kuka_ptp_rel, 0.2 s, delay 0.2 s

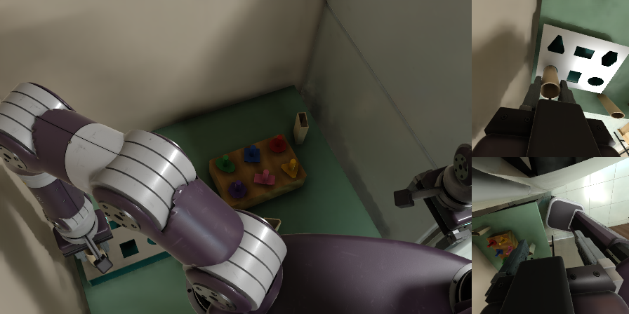R joints -14 -5 39 139 0 7 79, 229 -146 314, 0 0 -100, -91 -42 0, 94. L joints 66 51 33 99 -6 -3 -30, 186 471 121, 0 0 -100, 50 -87 0, 36. Torso joints 889. Base. Camera -141 208 1175, 48 -1 -88, 7 -100 5

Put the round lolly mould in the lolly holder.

R: PTP_REL {A1 -0.09, A2 0.00, A3 -0.01, A4 0.00, A5 -0.08, A6 0.01, A7 0.17}
L: PTP_REL {A1 0.10, A2 1.54, A3 0.26, A4 -1.49, A5 0.34, A6 -0.30, A7 -0.45}
L: GRIP(27.0)
